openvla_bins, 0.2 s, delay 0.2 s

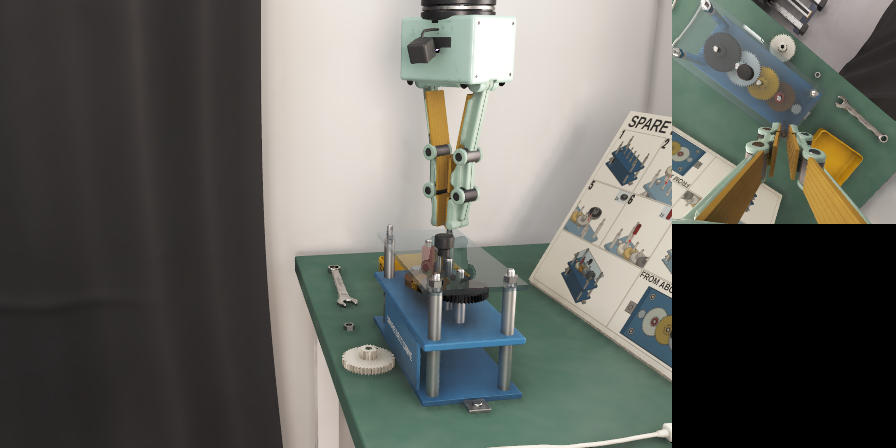R 148 -19 915, 0 97 25, -63 -20 75, 12. Base. Camera 370, 0 -97 -25

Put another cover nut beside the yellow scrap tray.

126 114 125 128 176 140 0 128 128 128
